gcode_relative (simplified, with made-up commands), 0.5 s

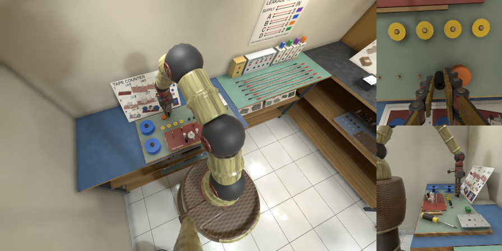R 623 12 866, 0 0 -100, 10 100 0, 15. Camera 38 161 1728, 43 -23 -87, -47 -88 0

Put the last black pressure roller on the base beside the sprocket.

G91 G1 X-0.6 Y-1.3 Z11.5 A-0.1 B0.1 C0.0 S8.9
